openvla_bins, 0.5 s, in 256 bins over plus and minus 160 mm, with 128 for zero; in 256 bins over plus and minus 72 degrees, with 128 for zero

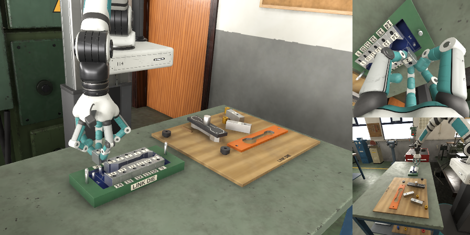R -195 81 793, -6 93 37, -68 -31 67, 18, tips 0 -26 147, 26 -8 108, 7 10 148, -7 9 147, -25 -9 108. Base. Camera 457, 6 -93 -36

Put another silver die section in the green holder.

128 130 129 128 128 128 4 128 128 128 128 128 128 128 128 128 128 128 128 128 128 128 128 128 128
